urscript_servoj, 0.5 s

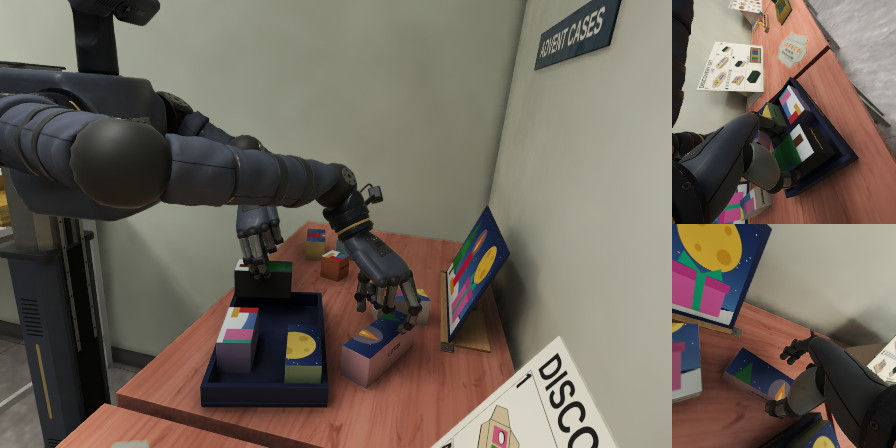R joints 91 37 -101 90 53 -79 93, 644 -217 87, 0 0 -100, 85 -53 0, 67, tips 15 6 125, 24 88 125, 6 88 126, -10 40 66, -22 40 59. L joints 61 9 -70 113 44 -80 5, 420 -126 108, 31 5 -95, -16 99 0, 46, tips 16 -15 124, 24 -76 125, 7 -76 125, -10 -43 56, -22 -42 51. Torso joints 696. Base. Camera 600 -798 418, -7 95 -31, 99 10 7
servoj([1.5881, 0.6378, -1.7650, 1.5661, 0.9231, -1.3706, 1.6154]) # right
rq_move(77) # right
set_thumb([0.015, 0.006, 0.125]) # right
set_index([0.024, 0.088, 0.125]) # right
set_middle([0.006, 0.088, 0.126]) # right
set_ring([-0.010, 0.040, 0.066]) # right
set_little([-0.022, 0.040, 0.059]) # right
servoj([1.0560, 0.1526, -1.2183, 1.9751, 0.7709, -1.3983, 0.0816]) # left
rq_move(134) # left
set_thumb([0.016, -0.015, 0.124]) # left
set_index([0.024, -0.076, 0.125]) # left
set_middle([0.007, -0.076, 0.125]) # left
set_ring([-0.010, -0.043, 0.056]) # left
set_little([-0.022, -0.042, 0.051]) # left
set_torso([0.696])
set_base([0.000, 0.000, 0.0000])

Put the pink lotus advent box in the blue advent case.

servoj([1.5404, 0.6309, -1.7756, 1.5519, 0.8815, -1.3399, 1.6406]) # right
rq_move(110) # right
set_thumb([0.015, 0.011, 0.125]) # right
set_index([0.024, 0.079, 0.125]) # right
set_middle([0.006, 0.078, 0.126]) # right
servoj([1.0153, 0.1715, -1.2497, 1.9696, 0.7269, -1.3479, 0.0645]) # left
rq_move(172) # left
set_thumb([0.015, -0.027, 0.123]) # left
set_index([0.023, -0.070, 0.124]) # left
set_middle([0.006, -0.070, 0.124]) # left
set_little([-0.021, -0.041, 0.051]) # left
set_base([0.000, 0.000, -0.0001])
